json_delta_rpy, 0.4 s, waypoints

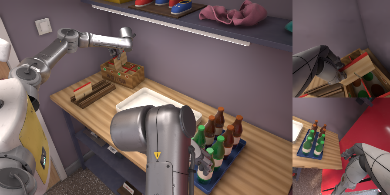R 482 -276 1215, 0 0 -100, 100 0 0, 104, tips 9 -10 133, 25 112 135, 7 113 135, -11 113 131. L 562 775 1043, 4 12 -99, 62 -78 -7, 0, tips 17 -41 134, 26 -56 136, 7 -56 135, -11 -46 60. Base. Camera 302 -557 1694, 26 76 -60, 94 -34 -2

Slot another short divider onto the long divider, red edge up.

{"right": {"position": {"x": 0.2, "y": -0.2, "z": -0.1}}, "left": {"position": {"x": 8.2, "y": 6.6, "z": -14.8}, "rotation": {"roll": -3.9, "pitch": 5.3, "yaw": -0.2}, "thumb": {"thumb_x": 1.0, "thumb_y": -21.2, "thumb_z": -8.2}, "index": {"index_x": -2.7, "index_y": 10.9, "index_z": -4.9}, "middle": {"middle_x": -1.0, "middle_y": 8.1, "middle_z": -4.0}, "ring": {"ring_x": 0.0, "ring_y": 0.7, "ring_z": 0.1}}, "base": {"forward": -0.1, "left": 0.0, "turn_left": 0.0}}
